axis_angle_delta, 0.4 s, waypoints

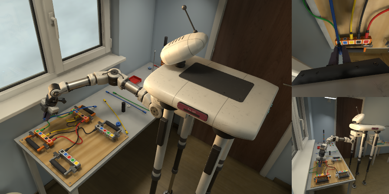R 836 377 155, 24 31 -92, -97 1 -25, 12. Base. Camera -244 894 1155, 44 -67 -60, -80 -59 7

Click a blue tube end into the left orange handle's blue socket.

position: 0.3 0.3 -6.5; rotation: -0.96 -0.11 -0.26 18.1; gripper: 0.0
base: 0.0 0.0 0.0
